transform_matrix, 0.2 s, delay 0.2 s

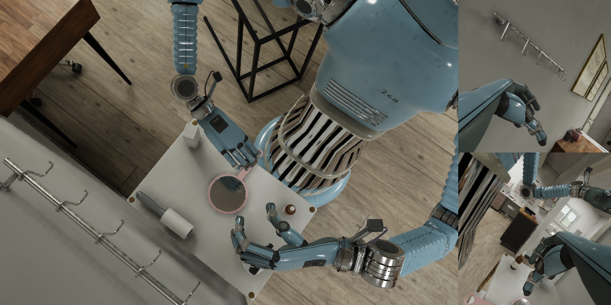R 291 -162 932, 1 22 -97, 17 96 22, 44, tips 16 59 128, 25 119 127, 6 120 127, -11 120 122, -27 124 106. L 444 -25 1229, -36 -87 -34, -88 44 -19, 51, tips 16 -55 128, 25 -123 127, 6 -123 127, -11 -124 122, -27 -127 106. Camera 518 -40 1994, -18 -14 -97, -61 80 0
right matrix: -0.986 0.165 0.009 0.291 0.163 0.961 0.224 -0.162 0.029 0.222 -0.975 0.932; gripper: 0.044; thumb: 0.016 0.059 0.128; index: 0.025 0.119 0.127; middle: 0.006 0.120 0.127; ring: -0.011 0.120 0.122; little: -0.027 0.124 0.106
left matrix: -0.316 -0.879 -0.356 0.444 -0.230 0.435 -0.871 -0.025 0.920 -0.194 -0.340 1.229; gripper: 0.051; thumb: 0.016 -0.055 0.128; index: 0.025 -0.123 0.127; middle: 0.006 -0.123 0.127; ring: -0.011 -0.124 0.122; little: -0.027 -0.127 0.106

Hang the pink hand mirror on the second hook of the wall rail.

right matrix: -1.000 0.016 -0.002 0.279 0.016 1.000 0.023 -0.143 0.002 0.023 -1.000 0.882; index: 0.025 0.119 0.128; middle: 0.006 0.120 0.128; little: -0.027 0.123 0.106
left matrix: -0.316 -0.868 -0.383 0.440 -0.215 0.458 -0.863 -0.044 0.924 -0.191 -0.331 1.184; thumb: 0.016 -0.055 0.127; index: 0.025 -0.124 0.127; little: -0.027 -0.126 0.106
